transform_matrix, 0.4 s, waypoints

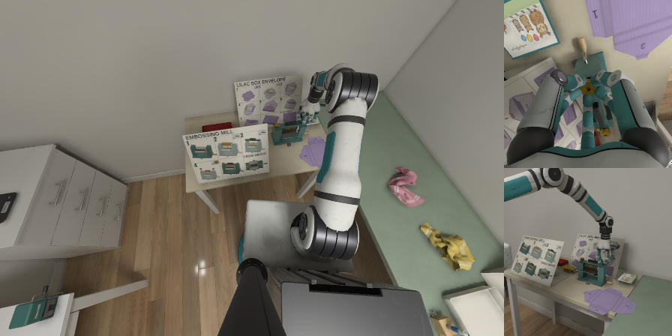R 721 -83 153, 0 0 -100, -55 83 0, 20, tips 0 -18 145, 18 -5 145, 11 15 145, -11 14 145, -18 -6 146. Base. Camera 6 190 921, 44 3 -90, 6 -100 0
matrix: -0.834 -0.552 -0.005 0.721 -0.552 0.834 -0.004 -0.083 0.006 -0.001 -1.000 0.153; gripper: 0.020; thumb: 0.000 -0.018 0.145; index: 0.018 -0.005 0.145; middle: 0.011 0.015 0.145; ring: -0.011 0.014 0.145; little: -0.018 -0.006 0.146
base: 0.000 0.000 0.000

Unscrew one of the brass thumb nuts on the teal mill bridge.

matrix: -0.347 -0.938 0.002 0.721 -0.938 0.347 -0.004 -0.084 0.003 -0.003 -1.000 0.152; gripper: 0.006; thumb: 0.000 -0.015 0.144; index: 0.014 -0.005 0.144; middle: 0.008 0.011 0.143; ring: -0.008 0.011 0.143; little: -0.012 -0.004 0.143
